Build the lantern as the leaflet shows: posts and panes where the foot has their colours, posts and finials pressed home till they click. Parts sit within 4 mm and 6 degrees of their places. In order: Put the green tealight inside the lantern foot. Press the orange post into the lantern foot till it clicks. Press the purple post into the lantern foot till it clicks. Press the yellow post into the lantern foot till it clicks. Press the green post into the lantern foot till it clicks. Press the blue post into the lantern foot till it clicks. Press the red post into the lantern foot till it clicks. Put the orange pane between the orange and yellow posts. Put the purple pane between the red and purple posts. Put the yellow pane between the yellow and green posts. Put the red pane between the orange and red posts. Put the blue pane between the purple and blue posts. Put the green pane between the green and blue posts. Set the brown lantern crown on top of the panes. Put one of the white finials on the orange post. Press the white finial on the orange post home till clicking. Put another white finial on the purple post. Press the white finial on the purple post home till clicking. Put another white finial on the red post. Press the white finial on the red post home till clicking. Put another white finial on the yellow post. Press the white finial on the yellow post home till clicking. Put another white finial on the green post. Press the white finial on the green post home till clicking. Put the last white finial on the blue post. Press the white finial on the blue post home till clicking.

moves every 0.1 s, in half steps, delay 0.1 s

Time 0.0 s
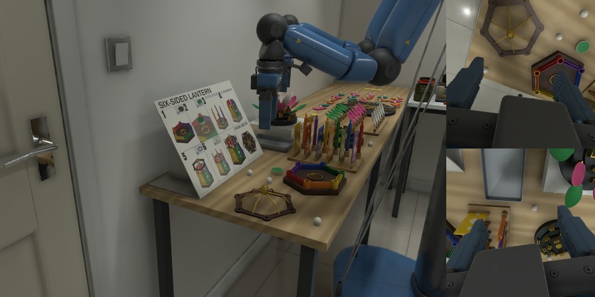C521 R560568601500600500526500596094e636534604 L531568480500600500526500597094e606533495

hold
B499502499
B498506497
B496513494
B494520491
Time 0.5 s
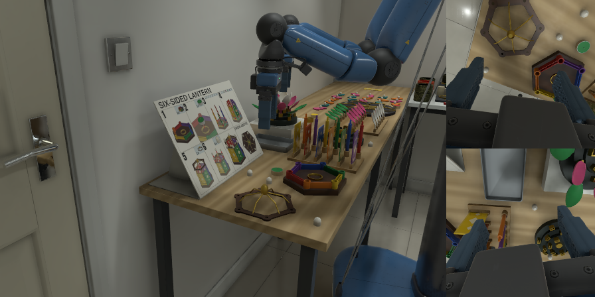C521 R560568600500600500527500596094e636534604 L531567480500600500527500596094e605533494

B492526488
B490531485
B489535483
B488539481
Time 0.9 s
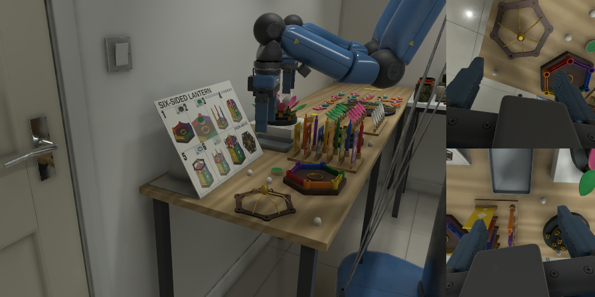C521 R563568592500600500531500595094e638534594 L528568472500600500531500595094e604533485

B487543479
R500500500 L500500500 B487546478
B486547478
B486547477
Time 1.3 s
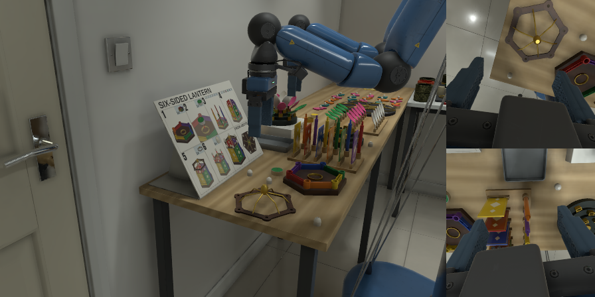C521 R566568579500600500537500593094e641534576 L524567462500600500537500593094e600533471

B486548477
B486547477
B486545478
B487542479
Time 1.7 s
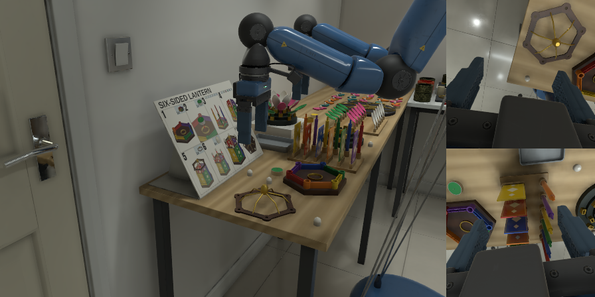C521 R568568564500600500543500590094e644534557 L518568450500600500543500590094e595533454

B488539481
B489535483
B491530486
B492525488
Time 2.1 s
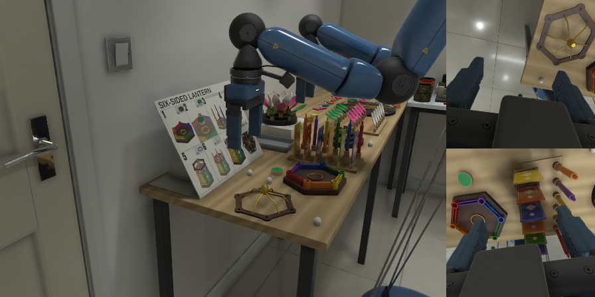C521 R570568551500600500549500587094e645534537 L513568441500600500549500587094e589533438

B494519491
B496513494
B498506497
hold
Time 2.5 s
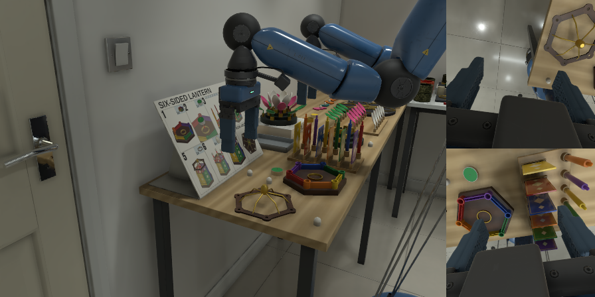C521 R570568547500600500550500586094e645534532 L511568438500600500550500586094e587533433

hold
hold
hold
hold
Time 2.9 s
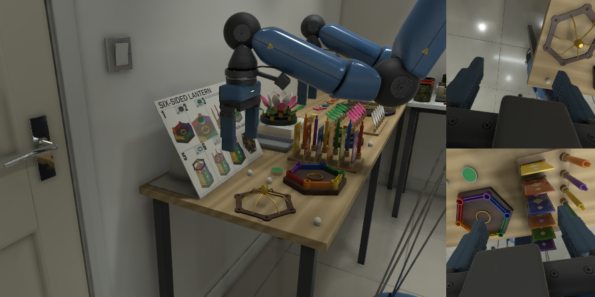C521 R571568548500600500550500586094e645534532 L511568439500600500550500586094e587533434

R499500496500500500464
R495508495500498502500
R490520492501496504500
R478540482503494505500
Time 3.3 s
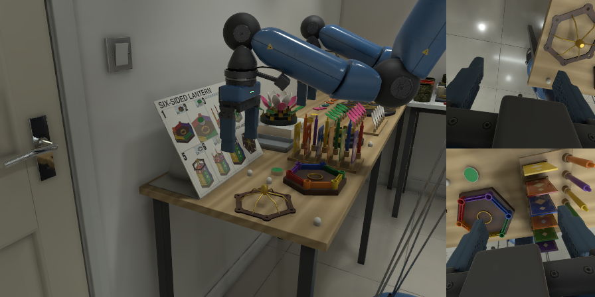C521 R569569547499600500549500587094e645534532 L511568438500600500550500586094e587533434

R465558470504490507500
R460570463504488507500
R457574460506488509500
R455576460506488511500
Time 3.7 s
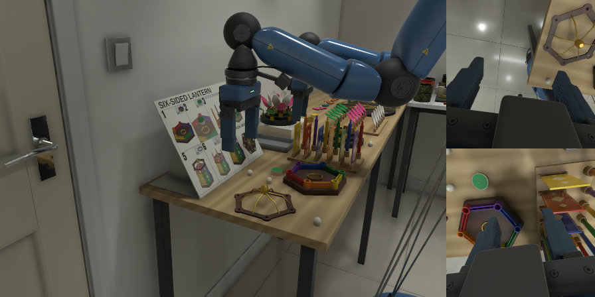C521 R562583540495600503543500590058e644534529 L511568439500600500550500586094e587533434

R455576460504486511500
R456576462502486512500
R456574462502488512500
R458572464502488510500
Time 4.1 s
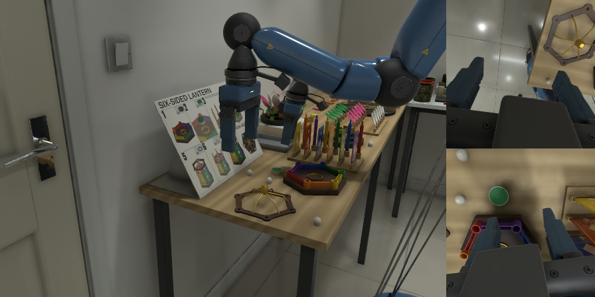C521 R552600532487599505534500594058e640532526 L511568438500600500550500586094e587533434

R460564465504488509500
R468548474502492508500
R480530484501494506500
R491514494
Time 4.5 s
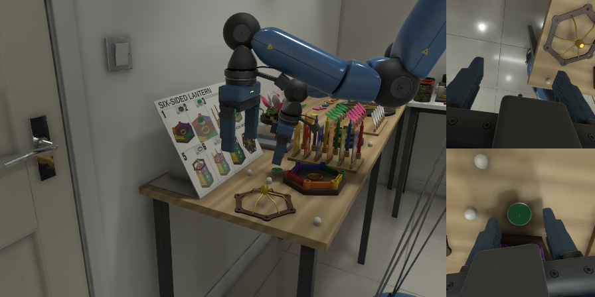C521 R545613525481598506527500596058e632528524 L511568438500600500550500586094e587533434

hold
hold
R502498500
hold
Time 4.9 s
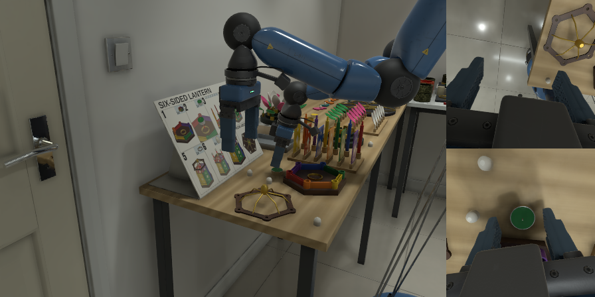C521 R544614525480598506526500597058e630527523 L511568438500600500550500586094e587533434

R500502500
R502514500
R504526501
R502528502
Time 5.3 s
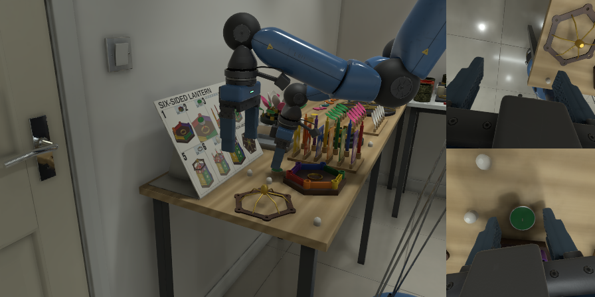C521 R545616525480598506526499597058e630527523 L511568438500600500550500586094e587533434

R500526500
R500516500
R500504500498500500500
hold
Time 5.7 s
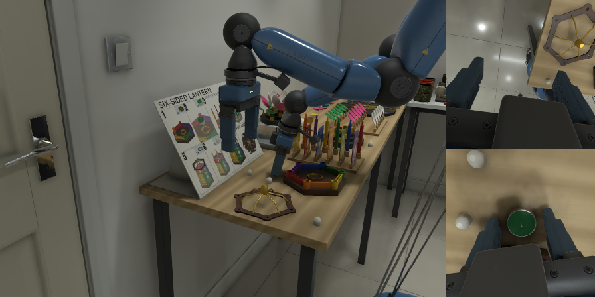C521 R545620525480598506526500597058e627525523 L511568438500600500550500586094e587533434

R502500500500500500497
hold
R500498500
hold
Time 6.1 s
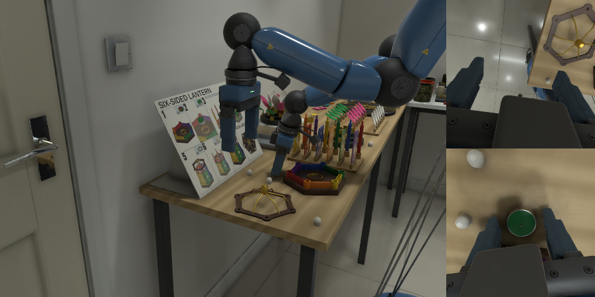C521 R545620525480598505526500597055e627525523 L511568438500600500550500586094e587533434

R500500500500500500497
hold
R500498500500500500497
hold
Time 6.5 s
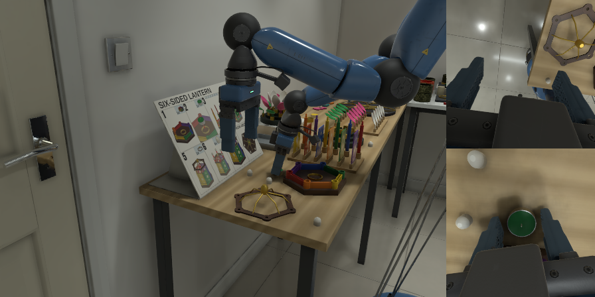C521 R545620525480598505526500597049e627525523 L511568438500600500550500586094e587533434

R500500500500500500497
hold
R500500500500500500497
hold
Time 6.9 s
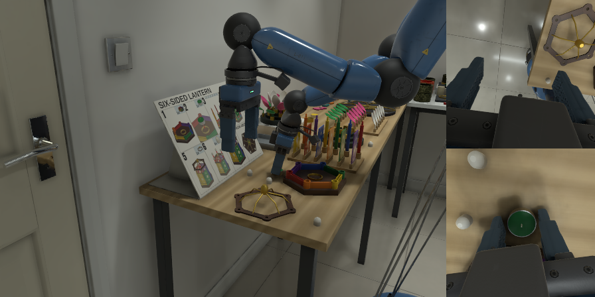C521 R545620525480598505526500597043e627525523 L511568438500600500550500586094e587533434

R502498500500500500497
hold
R500500500500500500497
hold
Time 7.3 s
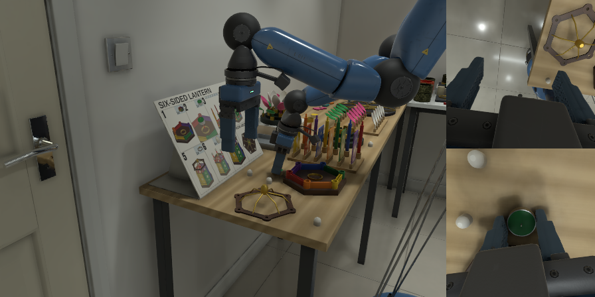C521 R545620525480598505526500597038e627525523 L511568438500600500550500586094e587533434

R500500500500500500497
hold
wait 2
R500486500
R502470500
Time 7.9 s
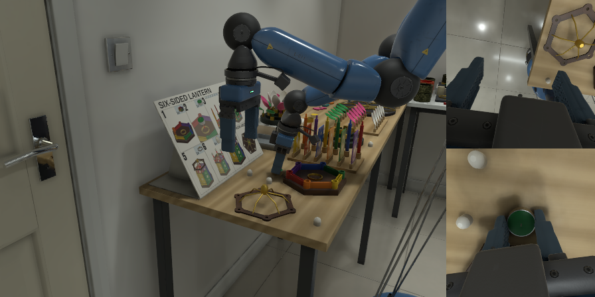C521 R545620525480598505526500597037e628526523 L511568438500600500550500586094e587533434

R507452496
R518442490
R533448479
R549466468
